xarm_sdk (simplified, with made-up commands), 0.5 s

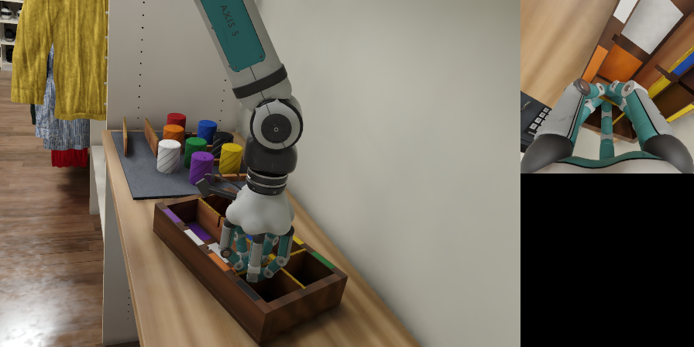R 581 -205 59, 1 -2 -100, 100 -1 1, 8, tips 0 -12 145, 8 -4 144, 8 7 144, -8 10 145, -13 -2 145. Base. Camera 358 -755 503, 32 85 -42, 95 -28 16
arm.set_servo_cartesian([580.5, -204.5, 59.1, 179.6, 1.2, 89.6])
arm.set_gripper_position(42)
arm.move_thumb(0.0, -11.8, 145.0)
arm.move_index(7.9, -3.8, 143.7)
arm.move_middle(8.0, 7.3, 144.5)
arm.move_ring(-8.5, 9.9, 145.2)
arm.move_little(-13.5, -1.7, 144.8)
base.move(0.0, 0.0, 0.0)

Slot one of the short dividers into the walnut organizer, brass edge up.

arm.set_servo_cartesian([580.4, -204.5, 58.6, 179.7, 1.2, 92.6])
arm.set_gripper_position(132)
arm.move_thumb(0.0, -21.1, 146.5)
arm.move_index(17.5, -5.7, 146.5)
arm.move_middle(11.6, 18.4, 147.1)
arm.move_ring(-11.7, 16.1, 146.8)
arm.move_little(-19.1, -8.3, 146.7)
base.move(-0.2, -0.2, 0.0)
